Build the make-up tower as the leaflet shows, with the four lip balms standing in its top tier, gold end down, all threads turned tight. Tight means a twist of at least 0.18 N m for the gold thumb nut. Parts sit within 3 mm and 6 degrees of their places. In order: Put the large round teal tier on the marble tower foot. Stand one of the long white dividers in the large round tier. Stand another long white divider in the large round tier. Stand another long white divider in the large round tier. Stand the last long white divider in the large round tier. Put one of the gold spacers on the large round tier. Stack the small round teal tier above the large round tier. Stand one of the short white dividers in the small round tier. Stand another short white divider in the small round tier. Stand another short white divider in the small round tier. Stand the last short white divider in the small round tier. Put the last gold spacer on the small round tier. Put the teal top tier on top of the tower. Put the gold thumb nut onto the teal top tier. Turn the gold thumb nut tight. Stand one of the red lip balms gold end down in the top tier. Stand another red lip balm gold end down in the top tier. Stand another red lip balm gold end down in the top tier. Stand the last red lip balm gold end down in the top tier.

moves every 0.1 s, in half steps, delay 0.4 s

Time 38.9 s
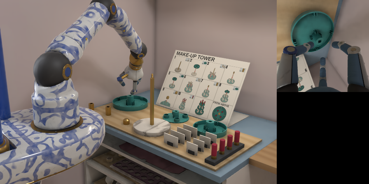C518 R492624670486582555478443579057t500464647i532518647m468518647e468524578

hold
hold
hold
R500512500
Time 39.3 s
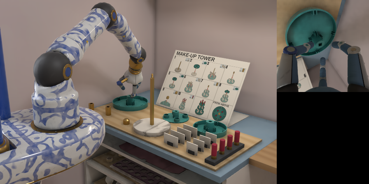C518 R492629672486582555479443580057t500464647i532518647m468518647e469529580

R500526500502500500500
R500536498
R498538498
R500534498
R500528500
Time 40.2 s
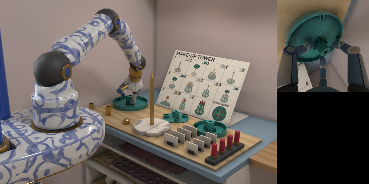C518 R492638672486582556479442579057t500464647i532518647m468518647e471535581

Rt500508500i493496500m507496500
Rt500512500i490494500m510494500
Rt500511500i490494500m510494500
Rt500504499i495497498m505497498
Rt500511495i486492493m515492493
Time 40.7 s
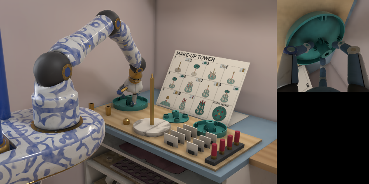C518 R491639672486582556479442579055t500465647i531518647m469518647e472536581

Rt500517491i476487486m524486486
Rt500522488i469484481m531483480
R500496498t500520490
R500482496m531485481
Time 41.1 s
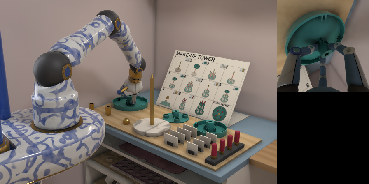C518 R491639672486582556479442579035t500476646i523513646m477513646e472536581

R502462492e488468492
R508438474t500518491
R514420454t500517491i471487482m531486481
R523412436498502498500
R525410428t500516491i472488483m530487482
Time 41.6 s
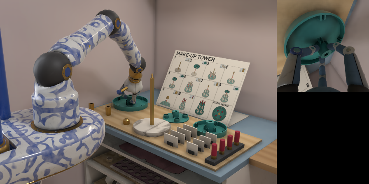C518 R491638672486582556479443579028t500481644i521510645m478510645e472535581

R523410424496500500500
R525412422
R525412422
R525412424498500500500e477434442
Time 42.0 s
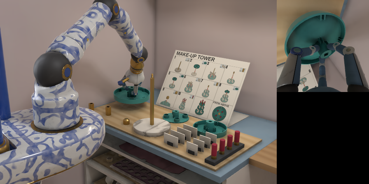C518 R494624664487582556479443579028t500481644i521509645m478510645e471521574

R523410426496500500500t500516492i471489483m531488482
R523410426
R525410426496500500500
R527412424
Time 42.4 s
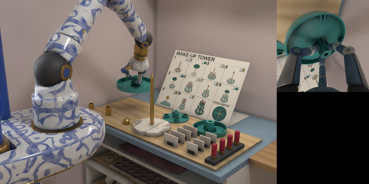C518 R499606648488583555479444580028t500481644i521510645m478510645e469504561

R527420418496500500500
R529430410
R533446402496502500500
R533464398t500515492i471490483m531489482
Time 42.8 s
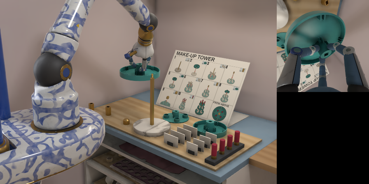C518 R504587632488584553479445581028t500482644i521510645m478510645e464492549

R531486406496500500500
R527506422496500500500
R518522448
R510526472
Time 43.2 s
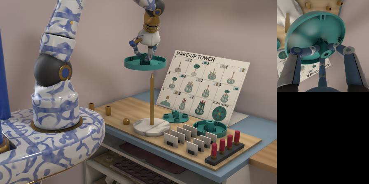C518 R509573614489585552480447582028t500482644i521510645m478510645e459485536

R504516490
hold
hold
hold
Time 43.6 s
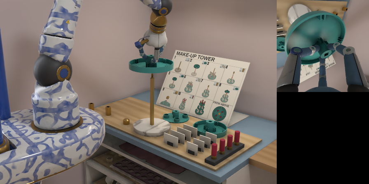C518 R514574598489586550480448583028t500482644i521510645m478511645e459483530

Rt500514493i470490483m532488481
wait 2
R502508500
R502518502
R502524502
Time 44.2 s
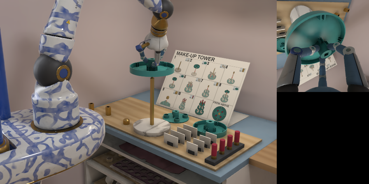C518 R515576597489586550480449584028t500481644i521510645m478511645e460483530

R500526500
R500526500502500500500
R500526500t500513494i469491483m532489482
R500530500
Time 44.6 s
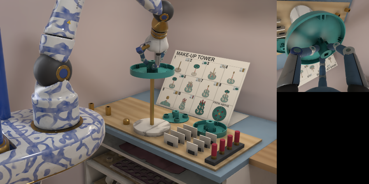C518 R515578597489586550480449584028t500481644i521510645m478511645e461484531

R500538498
R500556500m531490482e522518526
R500572500t500512494i470491483
R500586500t500512495i471491484m530490483
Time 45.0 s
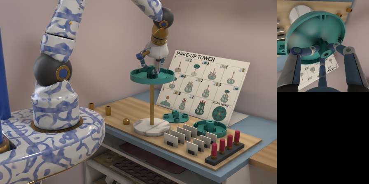C518 R515584597489585551480448583028t500481644i521510645m478511645e463485533

R500588500t500511495
R500588500
R500588498i472492485
R500590500t500510495i472493485m529491484
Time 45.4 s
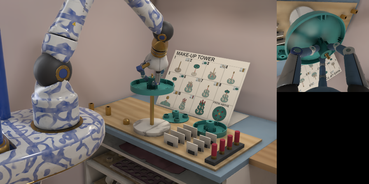C518 R515597597489585551480448583028t500482644i521511645m478511645e468488537

R500586500
R500574500t500509496e542544520
R500560498
R500542500m529492484
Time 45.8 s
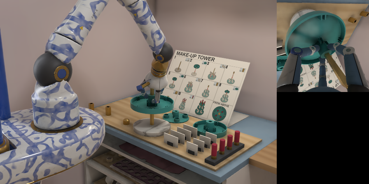C518 R515616597488586551480448583028t500481644i521511645m478511645e478496543

R500528500
R500514500
hold
hold
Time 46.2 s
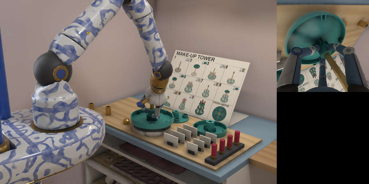C518 R515631597488585551480448583028t500481644i521511645m478511645e487505547

hold
hold
Ri472493486
R500500500t500508497
R500502500
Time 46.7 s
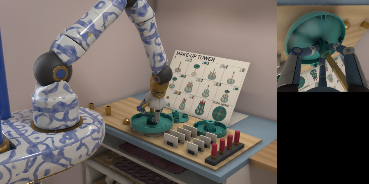C518 R515634597489586551480448583028t500481644i521511645m478511645e490508547

R500504500t500506497i478494489m523494489
R500504500t500502499i492498497m508498497
Rt500499500i500501500m499500500
Ri501501500m499500500
Rt500498500i501501500m499501500
Rt500497500i501501500m499501500
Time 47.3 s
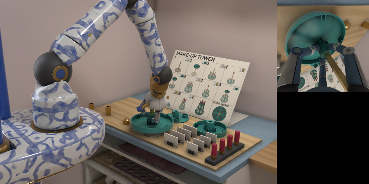C518 R515635597488586551480448583029t500481644i521511645m478511645e490509548

Rt500492501i504503500m496503500
Rt500491501i506504500m495504500
Rt500492502i504504501m497503501
Ri502502501
R500496498t500497501
R502486492498502500500
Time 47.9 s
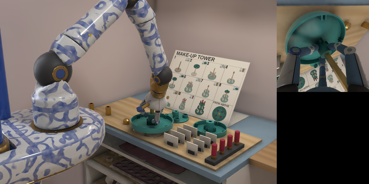C518 R515635597489585551480448583036t500477644i524513646m475513646e490509548

R504472482496504500500t500502500i498499500m503499500
R506462470492514500500t500509500i493496500m508496500
R510456464486524502500t500511500i490494500m510494500
R510460464482530502500t500506498i491495497m509495497
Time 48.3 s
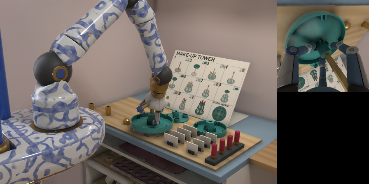C518 R515635597489585551480448583048t500469646i528516646m472516647e490509547

R512468466482532504500t500501500i499500500m502499500
R512476466482532504500t500502500i497499500m502499500
R514480466482532506500t500508498i491495497m509495497
R518482460480532508500t500500501i500500501m501500501
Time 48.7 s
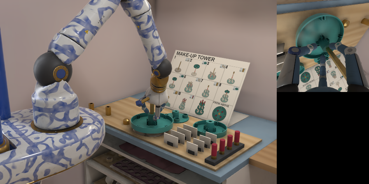C518 R517627592493588547489453587036t500475646i523513647m477513647e484502545

R526484450482532508500t500502500i497498499m504498499
R533490444482532508500t500509497i489494495m511494495e486504518
R535498442482534510500t500500501i501500501m498501501e496512522
R532508448484534512500e506520524
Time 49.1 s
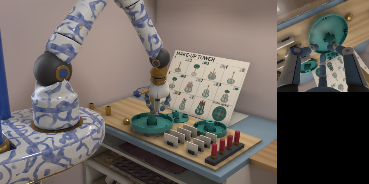C518 R520622584500593536511464593025t500480646i518510646m483510646e476497546

R528514456484532512500
R524520462486532512500
R522524468486532512500t500499500
R522532470488532514500
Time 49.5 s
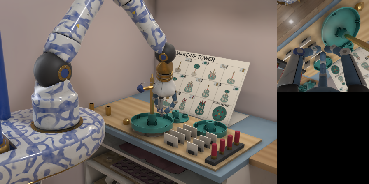C518 R526620573501597524535477591008t500486644i510506643m491506643e473497549

R518538474488530514500
R512540482492522510500
R506534490496514506500
R502520496
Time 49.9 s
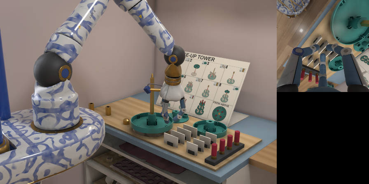C518 R531624564496599514557490582023t500480647i517509646m483510647e477503554

hold
R500500500
hold
hold
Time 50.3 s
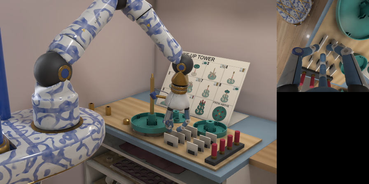C518 R534631560490599510570500571024t500480647i517510646m483510647e483511558

R500514500
R500530500
R500536500
R500532502
R500520500500500498500
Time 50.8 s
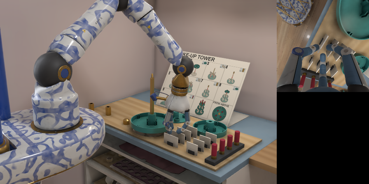C518 R534632560490599510570500571024t500480647i517510646m483510647e483511558

hold
hold
Rt500503500i498499500m502499500
Rt500505500i496498500m504497500
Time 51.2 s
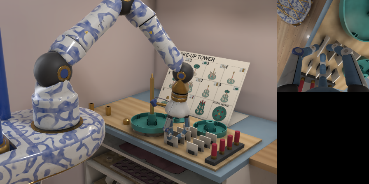C518 R534639560490599509570500571024t500480647i517510646m483510647e486515559

Rt500505500
Rt500505500i496498500m505497500
Rt500505500i496498500m505498500
Rt500505500i496498500m505498500
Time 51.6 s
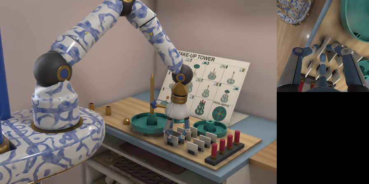C518 R534640560491599509570500571023t500480647i517510646m483510647e487516559

Rt500505500i496498500m505497500
Rt500501500i496497500m505497500
Rt500500499i495497499m500499499
Ri495496499
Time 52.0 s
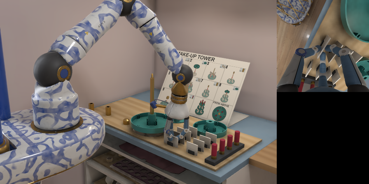C518 R534640560491599509570499571012t500487647i512507647m488507647e487516559

Ri495496499
Rt500507497i494496496m509494496
Rt500518491i483489487m521488487
Rt500526484i474484476m530483476
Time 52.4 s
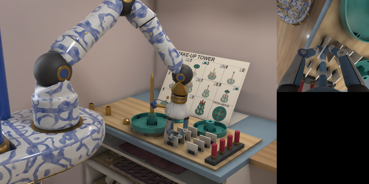C518 R534640560491599509570499571006t500488648i509506647m492506648e487516559

R500498500t500527482i472483473m529482474
R500484500t500526483i472483475m529482474e490494506
R500468502i472483474
R496450510t500525484
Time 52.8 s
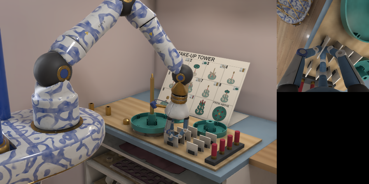C518 R534640560491599509570499571001t500489647i506504646m494504646e487516559

R494438522
R488436546
R481440568500502500500
R477458584
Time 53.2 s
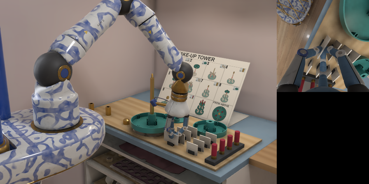C518 R534637560491599509570499571000t500490646i505504645m495504645e485514560

R475478590
R479502582e476520536
R485518568500502502500
R490528542
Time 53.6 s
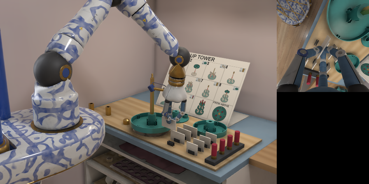C518 R531624569492599510571499571000t500490646i505504645m495504645e476507560

R496528520
R500518506
hold
hold
